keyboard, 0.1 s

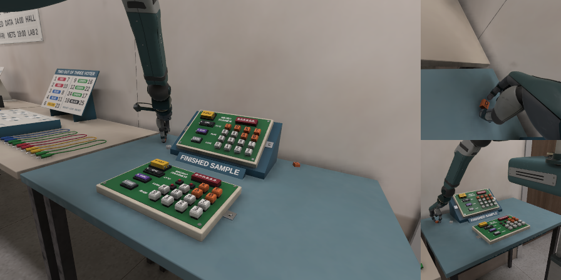R -183 256 845, 5 100 0, -4 0 100, 15, tips 15 25 125, 16 67 125, 6 44 74. Base. Camera 272, 2 29 96, 100 -5 0

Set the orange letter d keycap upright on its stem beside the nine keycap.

> r1 l1 x6 thumb 1 7 0 index 0 -5 0
